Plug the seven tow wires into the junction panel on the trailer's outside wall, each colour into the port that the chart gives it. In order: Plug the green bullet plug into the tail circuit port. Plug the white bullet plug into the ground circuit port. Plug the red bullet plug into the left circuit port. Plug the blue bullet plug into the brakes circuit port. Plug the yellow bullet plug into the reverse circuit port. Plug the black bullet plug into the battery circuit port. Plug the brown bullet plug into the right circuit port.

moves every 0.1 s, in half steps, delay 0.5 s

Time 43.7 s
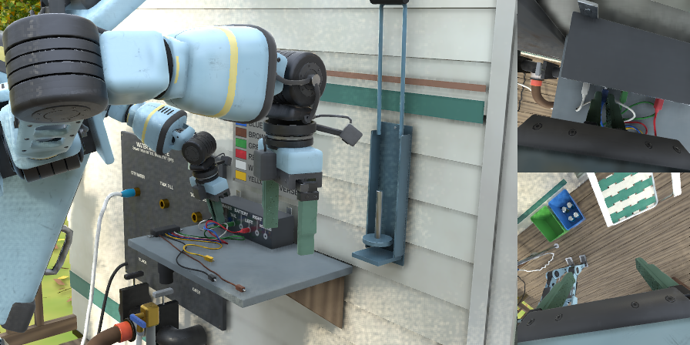C513 R506573475500600500536500407110e443513429 L471634694523596518562500422010e389550701

L528500521505500494500
hold
hold
L508502506
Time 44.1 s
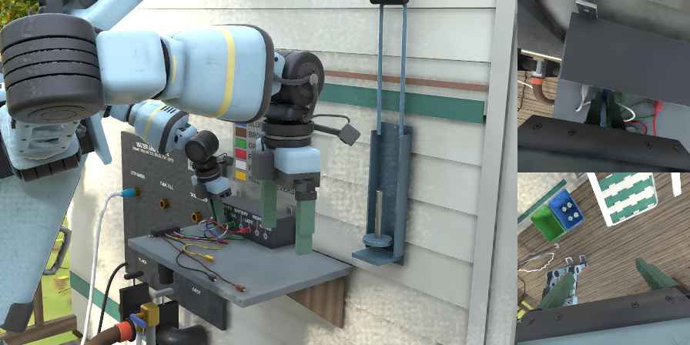C513 R505573475501600501536500407110e443513429 L471634694520596517562500422010e391550700

L500502500
L499500497
L499500497
hold
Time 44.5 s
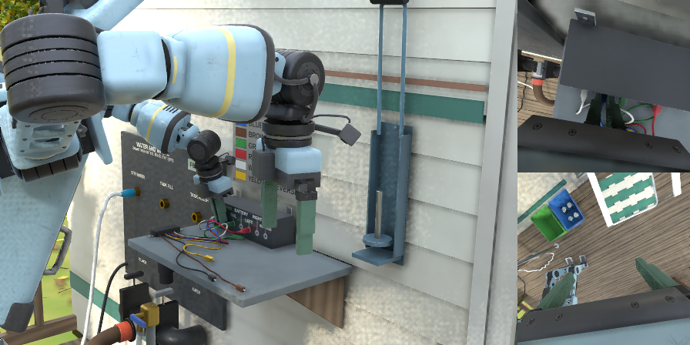C513 R505573475501600501536500407110e443513429 L472634695520596517562501422010e392550700

hold
L499500497500500500512
hold
hold
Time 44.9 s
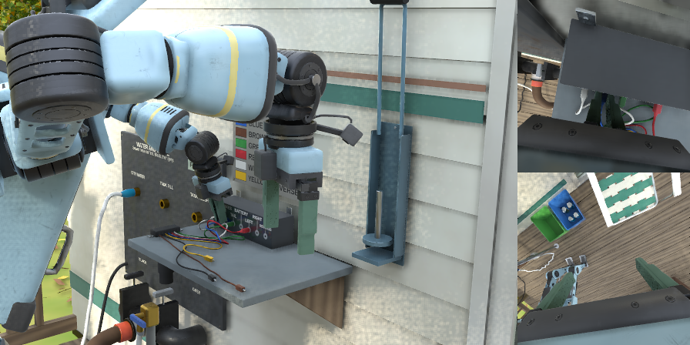C513 R506573475500600500536500407110e443513430 L472634695523596519562500422010e390550701

hold
L500496500
L494476495
L486454487500504500507
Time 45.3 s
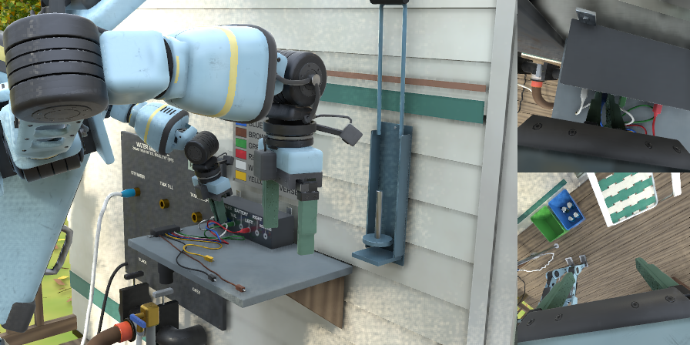C513 R506573475500600500536500407110e443513429 L472634694523596519562501422021e390550701

L482444472500522500500
L481446454500542500500
L487464437499552502500e480482504
L492482426499556502500e497486501
